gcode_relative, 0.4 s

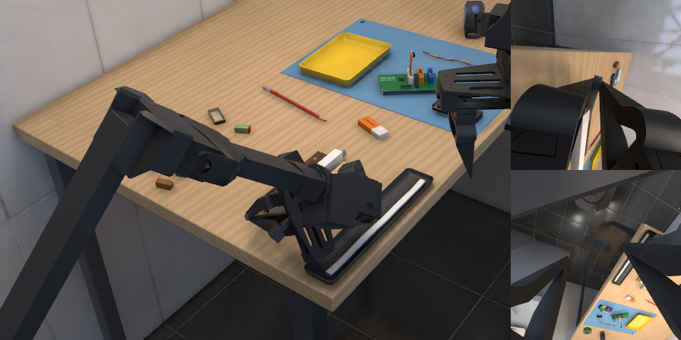R 279 -55 243, -2 2 -100, 0 100 2, 66. L 440 230 45, 49 71 -50, 42 31 85, 9. Camera -329 148 711, 79 8 -60, 4 -100 -8

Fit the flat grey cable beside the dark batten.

T1 G91 G1 X-0.4 Y0.2 Z-0.1
T2 G91 G1 X-1.1 Y1.6 Z-10.2 A-6.8 B0.0 C1.2 S4.0
